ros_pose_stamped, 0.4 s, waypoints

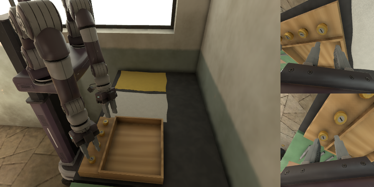R 293 -408 90, 16 -16 -97, 65 76 -1, 38. L 321 -194 100, 21 -30 -93, 48 86 -17, 38. Base. Camera 542 -785 687, -10 79 -61, 99 11 -2
right_pose: {position: {x: 0.2931, y: -0.4076, z: 0.0901}, orientation: {x: 0.344, y: 0.932, z: -0.045, w: 0.105}}
right_gripper: {position: 0.0379}
left_pose: {position: {x: 0.3214, y: -0.1942, z: 0.1005}, orientation: {x: 0.235, y: 0.955, z: -0.121, w: 0.137}}
left_gripper: {position: 0.0380}
base: {forward: 0.0000, left: 0.0000, turn_left: 0.000}

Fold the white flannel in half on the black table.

right_pose: {position: {x: 0.3211, y: -0.3456, z: 0.0989}, orientation: {x: 0.143, y: 0.986, z: -0.036, w: 0.084}}
left_pose: {position: {x: 0.3458, y: -0.1372, z: 0.0989}, orientation: {x: 0.025, y: 0.990, z: -0.102, w: 0.098}}
base: {forward: 0.0000, left: -0.0001, turn_left: 0.000}
